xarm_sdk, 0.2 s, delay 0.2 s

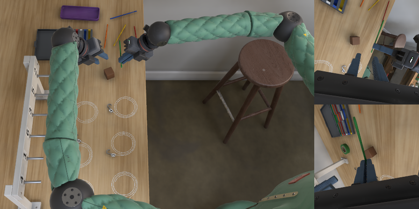R 910 103 900, 36 53 -77, -42 -64 -64, 4. L 925 192 970, -9 -53 -84, -37 -77 52, 30. Camera 251 584 2127, 31 -34 -89, -63 -77 7
right.set_servo_cartesian([909.8, 103.2, 900.1, -139.9, -0.1, -33.7])
right.set_gripper_position(28)
left.set_servo_cartesian([924.5, 191.9, 970.3, 148.1, -7.4, -20.8])
left.set_gripper_position(233)

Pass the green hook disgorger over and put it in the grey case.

right.set_servo_cartesian([919.6, 113.6, 912.5, -125.1, 0.1, -33.4])
right.set_gripper_position(0)
left.set_servo_cartesian([959.1, 132.2, 944.0, 141.5, -10.5, -24.2])
